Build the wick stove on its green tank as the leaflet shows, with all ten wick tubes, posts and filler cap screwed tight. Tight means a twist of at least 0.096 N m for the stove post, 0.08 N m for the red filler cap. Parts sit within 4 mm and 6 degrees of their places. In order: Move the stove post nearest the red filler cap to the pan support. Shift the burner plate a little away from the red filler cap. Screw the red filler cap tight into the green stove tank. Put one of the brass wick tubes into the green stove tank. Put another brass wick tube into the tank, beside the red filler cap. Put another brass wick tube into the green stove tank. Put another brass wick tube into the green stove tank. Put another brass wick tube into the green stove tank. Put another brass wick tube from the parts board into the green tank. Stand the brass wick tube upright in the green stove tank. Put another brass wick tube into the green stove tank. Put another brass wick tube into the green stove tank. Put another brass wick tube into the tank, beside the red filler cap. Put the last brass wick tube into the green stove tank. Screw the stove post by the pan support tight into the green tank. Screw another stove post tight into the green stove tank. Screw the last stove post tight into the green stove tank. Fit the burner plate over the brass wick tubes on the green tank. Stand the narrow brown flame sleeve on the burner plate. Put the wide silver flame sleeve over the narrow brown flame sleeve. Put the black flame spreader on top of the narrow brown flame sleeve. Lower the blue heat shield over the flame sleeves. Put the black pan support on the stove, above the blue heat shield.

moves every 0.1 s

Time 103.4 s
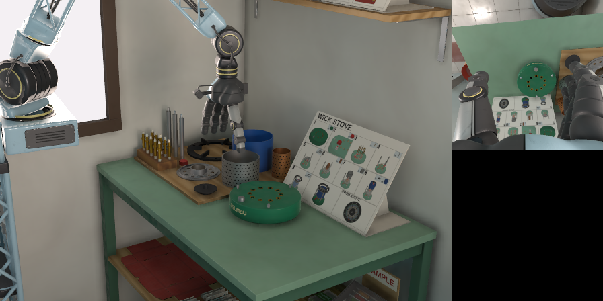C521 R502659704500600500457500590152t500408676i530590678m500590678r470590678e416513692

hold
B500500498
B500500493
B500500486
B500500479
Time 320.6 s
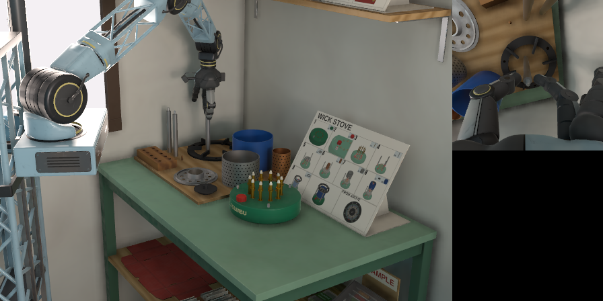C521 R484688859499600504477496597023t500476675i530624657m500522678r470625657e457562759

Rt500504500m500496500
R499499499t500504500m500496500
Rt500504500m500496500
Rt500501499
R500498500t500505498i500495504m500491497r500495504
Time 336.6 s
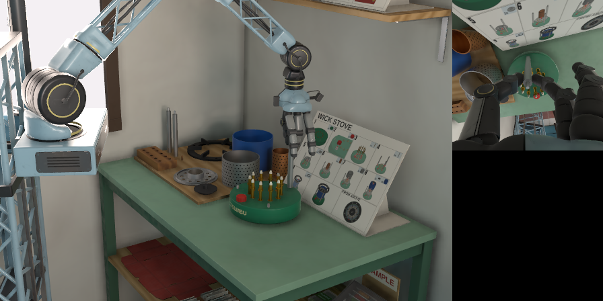C521 R554678749500600501520501402013t500481675i530595676m500517678r470595676e465539728

R500499500500548500500t500504498m500494498r500500501
R500499500500548500500t500499500m500499500r500500499
R500499500499538500500m500501500r500500499
R500499500499519500500
R500500500500496500500t500499500m500501500r500501500
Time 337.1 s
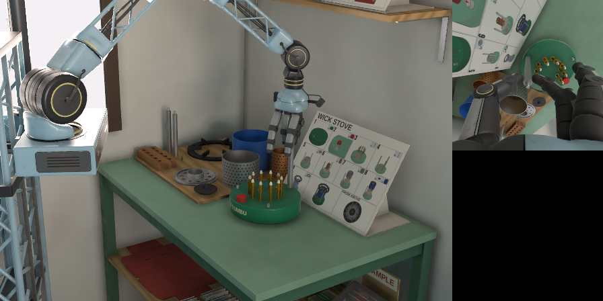C521 R554678750500600500452500412016t500480676i530595676m500519678r470594675e461541737

R500500499500472500500t500498500i500502499m500501500r500502499
R499500499500457500500t500494500i500505497m500505500r500505498
R500500499500452500500t500494500i500516492m500505500r500517491
R500500500500451500500i500517490r500518490
R500499500500452500500i500516490r500515490
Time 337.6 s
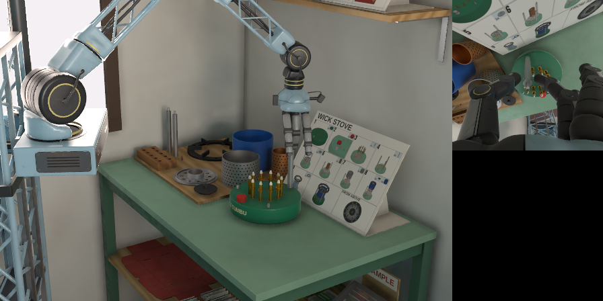C521 R554678749500600500522500402027t500474676i530608669m500524678r470609668e464539728

R500499500501452500500i500514489r500512491
R500500500501452500500i500511491r500509493
R500500499500453500500i500507494r500508494
R499500500500453500500i500504497
R499499500500452500500
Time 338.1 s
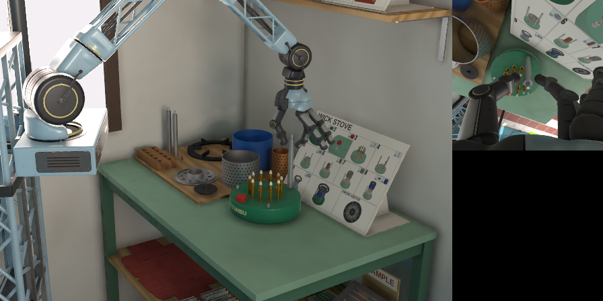C521 R554678750500600500591500458028t500473676i530624657m500525678r470624657e469537717

R500499499500452500500
R500500500501453500500
R500500500501453500500
R500500499500452500500
R500499499500452500500
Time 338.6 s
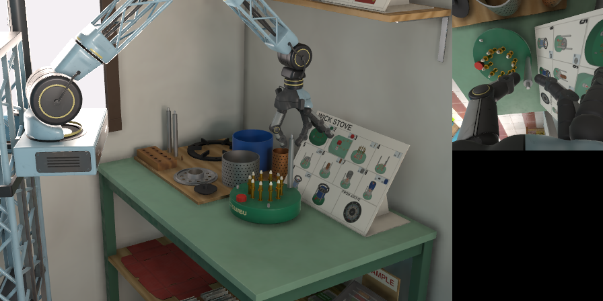C521 R554678749500600500589500546028t500473676i530625657m500525678r470625657e474536706

R500500500500453500500
R500500500500453500500
R500500499500453500500
R500500499500453500500
R500500499500452500500
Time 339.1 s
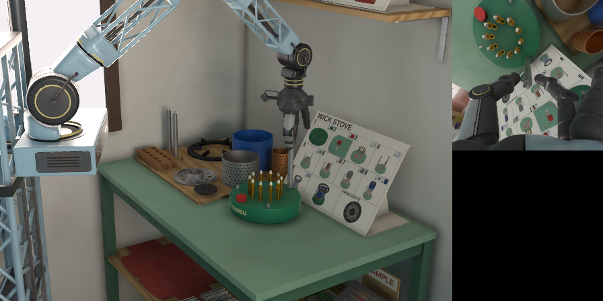C521 R554678749500600500519500598028t500473676i530625657m500525678r470625657e479538696

R500500500500452500500
R500500500500453500500
R500500500500453500500
R500500500500452500500
R500500500500452500500
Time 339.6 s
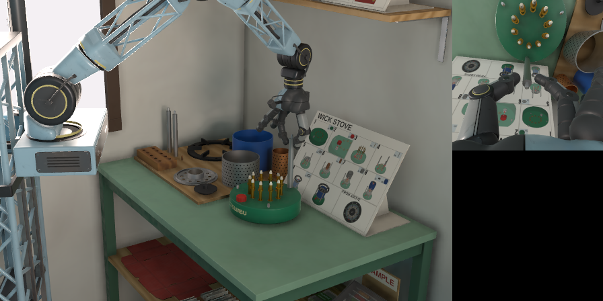C521 R554678750500600500434500575028t500473676i530625657m500525678r470625657e484542685

R500500500500453500500
R500500500500454500500
R501500500500454500500t500501500m500499500
R500500500500454500500t500504500m500495500
R500500500500455500500t500505500m500494500
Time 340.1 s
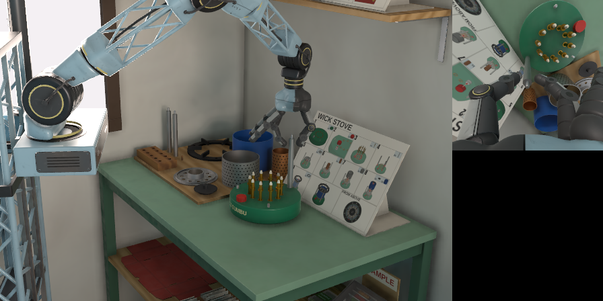C521 R554678750500600500400500504027t500473676i530625657m500524678r470625657e489547676

R500500499500464500500t500505500m500494500
R500500500500482500500t500505500m500496500
R500500500500495500500t500501500m500497499
Rt500504498i500497503m500492497r500497503
Rt500507497i500493506m500487495r500493506
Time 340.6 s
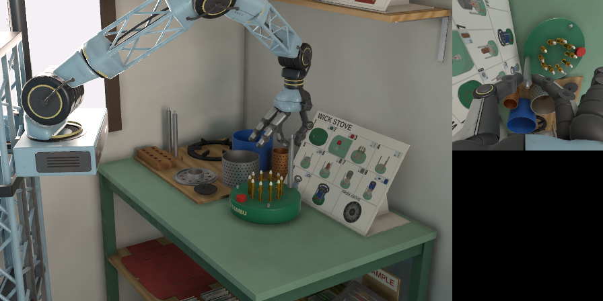C521 R554678749500600500407500462015t500479676i530624657m500518678r470624657e491550672

R499500500500510500500t500509497i500493506m500485494r500493506
R499499500500528500500i500492506r500492506e496495507
R500499500500541500500i500492506r500492506
R500499500501545500500i500492506m500487495r500492506
R500499500501546500500i500492505r500492505
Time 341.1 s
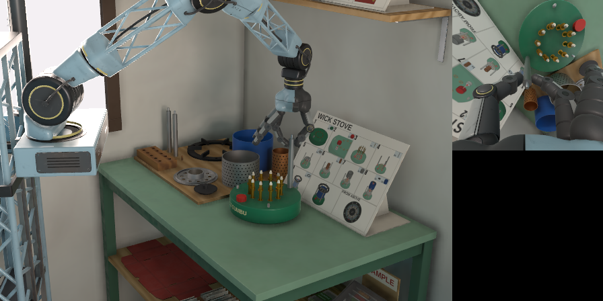C521 R554678749500600500401500515013t500480675i530612667m500516678r470612667e488547677

R500499500500547500500i500492505r500492505
R500499500500547501500i500493504r500492505
R500499500500547500500i500492504r500492505
R500499500500548500500
R500499500500548500500i500494503r500497501
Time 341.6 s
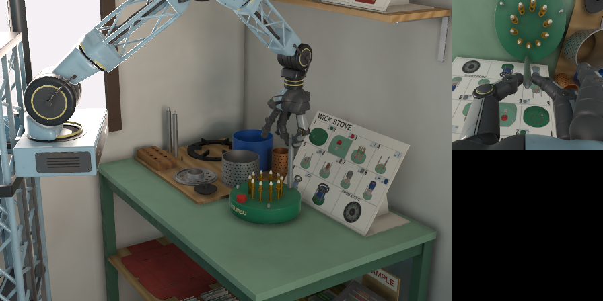C521 R554678750500600501450500587013t500480675i530600674m500516678r470600674e483541687

R500499500500548500500i500494503
R499499499500548501500r500499500
R500499500500547501500i500497501r500497501
R500499500500547500500
R499499500500548500500m500487495r500496501
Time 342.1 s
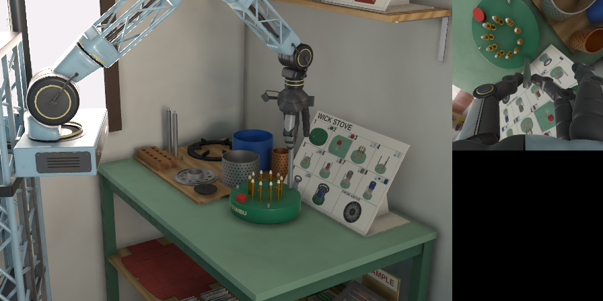C521 R554678750500600501538499593013t500480675i530594676m500516678r470597675e478538698

R499499500500548500500
R499499499500548500500
R499499499500548501500
R499499500500547501500
R499499500499547500500t500506497m500487495
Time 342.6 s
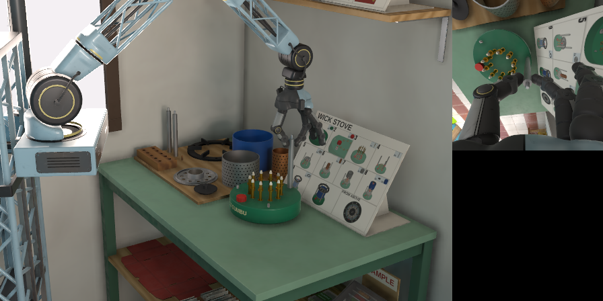C521 R554678750500600501596500527013t500481675i530594676m500517678r470594676e473537708

R499499500499548500500t500506498m500488496
R499499500500548500500
R499499500500548500500m500488495
R499500500500548500500
R499500500500547501500t500506498m500489496
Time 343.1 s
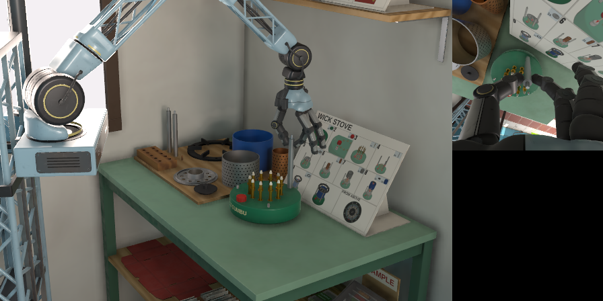C521 R555678749500600500580500440013t500480675i530594676m500517678r470594676e468537719

R499499500500547501500t500505498
R499500500500548500500
R499500500500548500500
R499500500500548500500m500490496
R499500501500547500500t500503499m500495498
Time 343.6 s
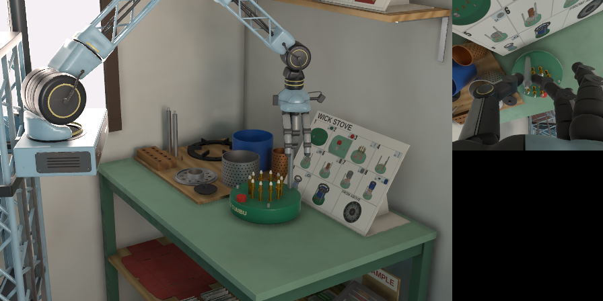C521 R555678749500600501502501400013t500480675i530594676m500517678r470594676e463539730

R499499501500547501500t500501500m500501500
R499500501500539501500t500499500
R500500500499520500500t500499500
R500500499499496500500t500498500m500500499
R500500499500472500500t500498500i500504498m500502500r500504498
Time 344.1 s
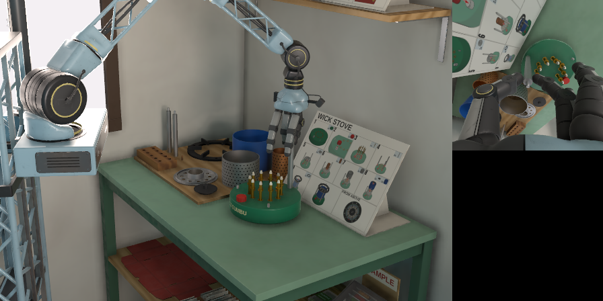C521 R554678750500600500455500411017t500479676i530594676m500519678r470594676e461541736

R500500499500457500500t500494500i500507497m500506500r500507497
R500499499500452499500i500518490m500507500r500515492
R500500500500451500500i500520488m500504500r500521488
R500500500500452500500i500518488r500519488
R500500500501453500500i500512491r500514490
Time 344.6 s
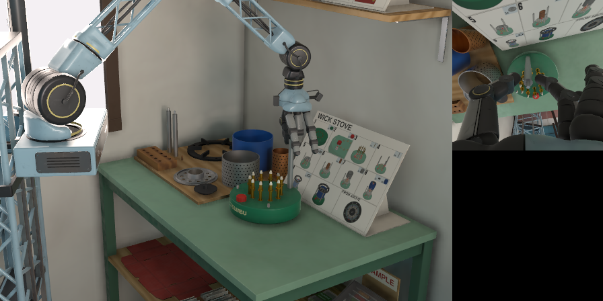C521 R554678750500600500539500408029t500473676i530616664m500525678r470616664e465538726

R499499500501453500500i500508494r500507494
R500499499500452500500i500505496r500504496
R500500499500452500500
R500500500500453500500i500501499
R500499500500453500500r500501499
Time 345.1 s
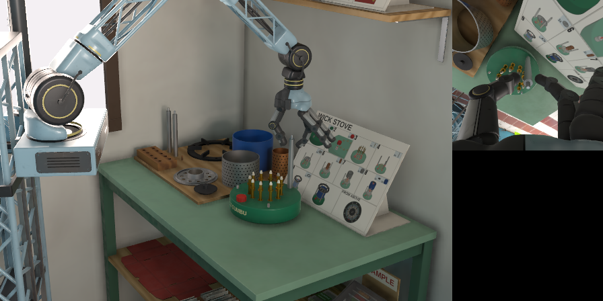C521 R554678749500600500597500474029t500473676i530625657m500525678r470624657e470537715

R500499500500453500500
R500500499500453500500i500502498
R500500499500453500500
R500500500500453500500
R500500500500452500500
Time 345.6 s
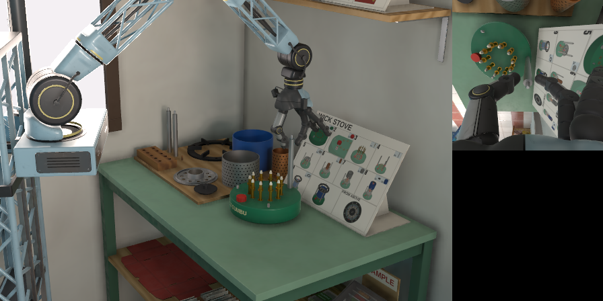C521 R554678750500600500580500560029t500473676i530623659m500525678r470624657e475537705

R500500500500452500500
R500499499500453500500
R500500499500453501500t500503500i500502498m500496500
R500500500500453501500t500505500m500495500
R500500500500462500500m500495500
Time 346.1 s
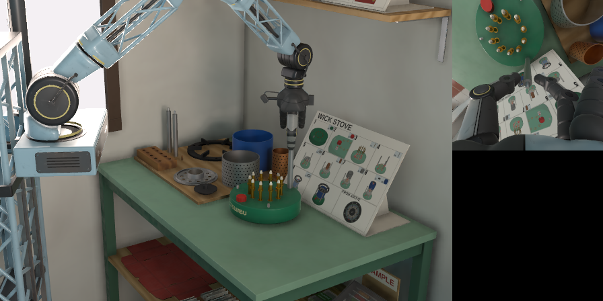C521 R554678750500600500502500600024t500475676i530622659m500522678r470624657e480539694

R499500500501481500500t500505500m500495500
R499500500501495500500t500502500m500499500
Rt500503499i500502498m500495498r500499501
Rt500506498i500499501m500490496r500495504
Rt500510496i500496503m500483493r500493506
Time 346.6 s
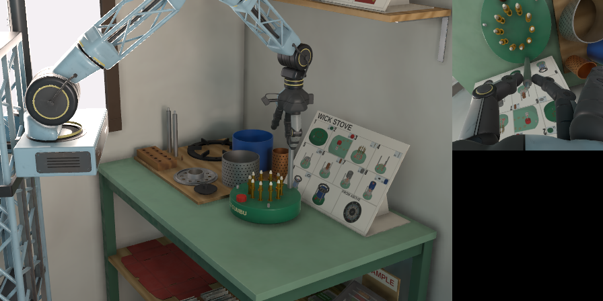C521 R554678749500600501485499599015t500479675i530621661m500517677r470623658e481540691

R501499500t500516493i500494505m500475489r500492506
R501499500t500523490i500493506m500467483r500492506
R501500500t500523489i500492506m500466481r500492506
R501500500500509500500t500524489m500465481r500492505
R501500500500528500500i500494504r500492505
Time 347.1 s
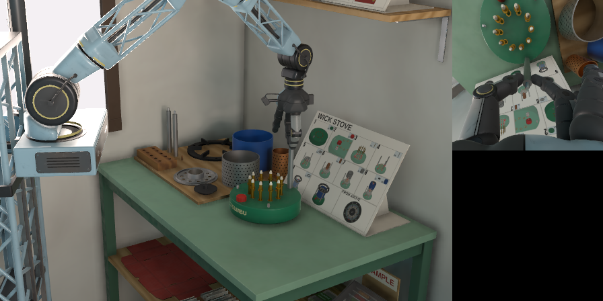C521 R554678750500600501490499599011t500481675i530611668m500516677r470611667e481540692

R501500500500543500500r500492505
R501500500500548500500i500496502r500492505
R501500500500549500500i500496502r500492504
R500500500499550500500i500496502r500492504
R500500500499550500500i500495503r500494503
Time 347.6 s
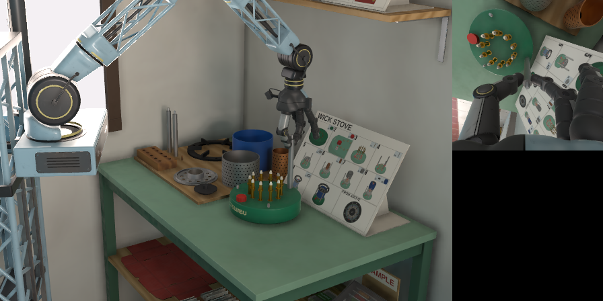C521 R554678750500600500570500571011t500481675i530604672m500516677r470598674e476537703

R500500500500549500500i500495503
R500500499500549500500
R500500500500549501500
R500500500500549501500
R500500500500549500500
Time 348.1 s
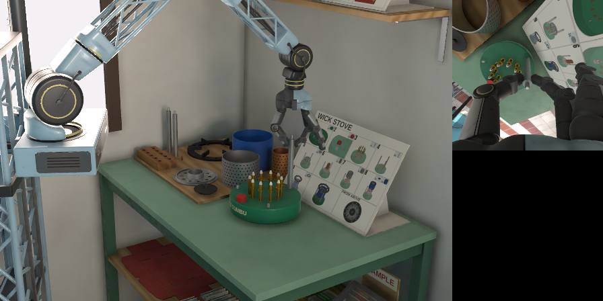C521 R555678750500600500599500486011t500481675i530600675m500516677r470595676e471537714

R499500500500549500500
R499500500500549500500
R499500500500549500500
R499500500500549501500
R499500500500549501500
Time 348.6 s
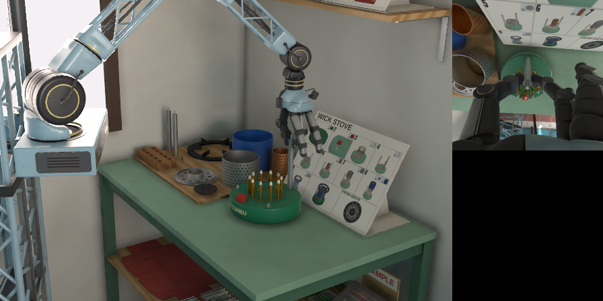C521 R555678749500600501547500412011t500481675i530599675m500516677r470595676e466538725

R499500501500538500500t500512495m500481492
R499500501500519500500t500499500m500499500
Rm500500501
R499501500t500499500m500500499
Rt500499500m500500499
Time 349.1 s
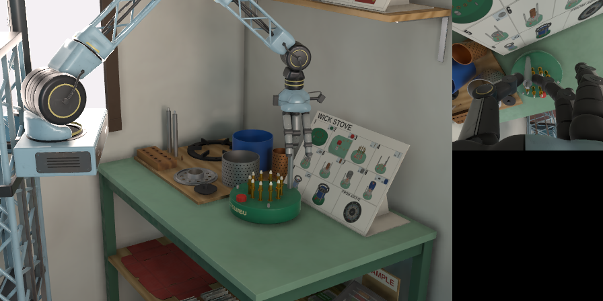C521 R555678750500600500514500401015t500480675i530599675m500518678r470595676e464539729

hold
Rt500495500i500502499m500503500r500502499
Rt500494500i500513492m500506500r500515492
Rt500495501i500519488m500507501r500520489
Ri500517488m500504501r500519488
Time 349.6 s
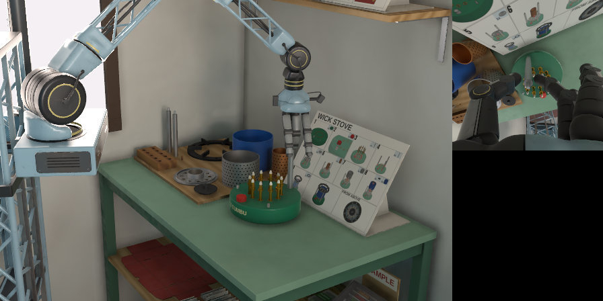C521 R554678750500600500514500401026t500475675i530610668m500524677r470608670e464539729

Ri500511491r500515489
R501498499t500499500i500508493r500510492
R501491499m500499500r500507494
R499481500
R496468501500499500500
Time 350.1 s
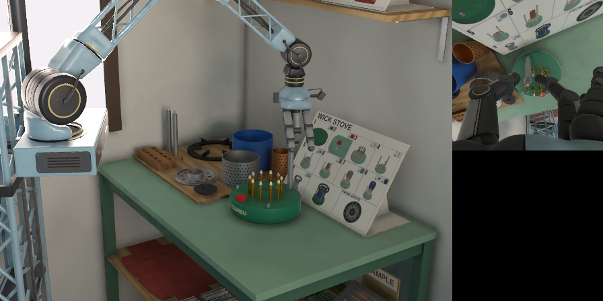C521 R555674750500600501514501401029t500473676i530623658m500525678r470623658e463537728

R491460503500496500500i500501499r500501499
R479460508499491500500
R466468512499486500500
R456479516499482500500
R452490517499480501500
